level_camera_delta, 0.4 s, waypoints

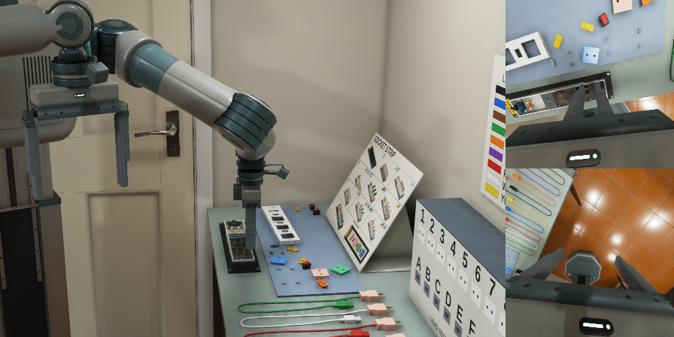R -276 369 1098, 0 100 0, -87 0 -49, 128. L -2 744 1743, 0 100 0, 4 0 -100, 24. Base. Camera 803, 0 30 96, 100 -1 0

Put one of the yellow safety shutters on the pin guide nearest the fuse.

R501500501 L601503565500563500500 B500500500
